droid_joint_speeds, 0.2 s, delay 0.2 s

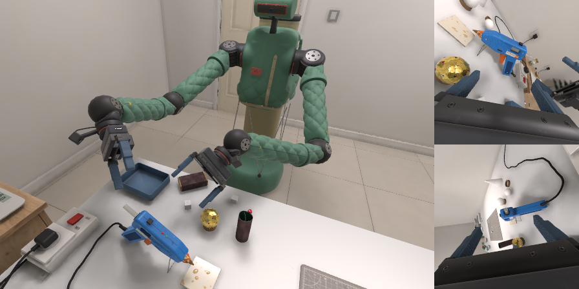R joints 69 16 -27 53 -109 65 33, 1160 -152 184, 56 67 -48, -4 -55 -83, 110. L joints 57 15 -43 82 25 -49 70, 1074 -12 112, 86 -38 -34, -5 -73 68, 110. Torso joints 462. Camera 1442 202 572, -76 -28 -58, -37 93 4

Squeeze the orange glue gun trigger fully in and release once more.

done
